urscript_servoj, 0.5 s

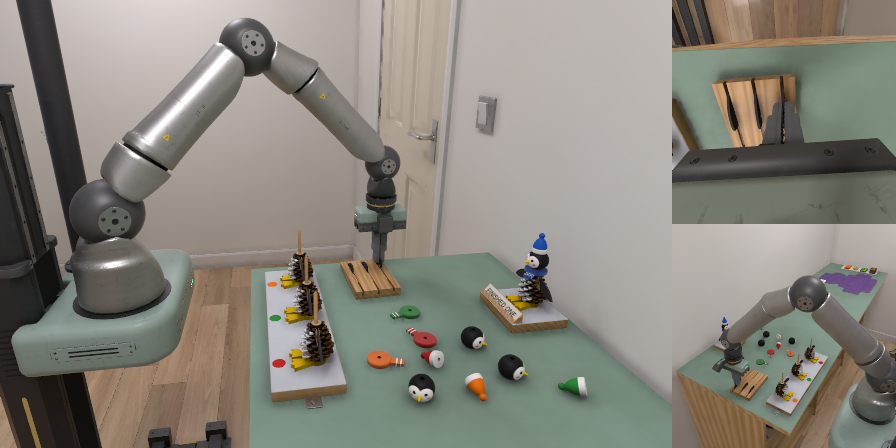R joints -26 40 -14 97 13 44 93, 564 150 42, 0 0 -100, 100 5 0, 2. Torso joints 481. Base. Camera 303 -783 485, 16 92 -35, 99 -17 0
servoj([-0.4520, 0.7006, -0.2381, 1.6953, 0.2194, 0.7757, 1.6294])
rq_move(251)
set_torso([0.481])
set_base([0.000, 0.000, 0.0000])

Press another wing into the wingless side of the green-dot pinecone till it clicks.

servoj([-0.4386, 0.4692, -0.2819, 1.9411, 0.1846, 0.7574, 1.5865])
rq_move(243)
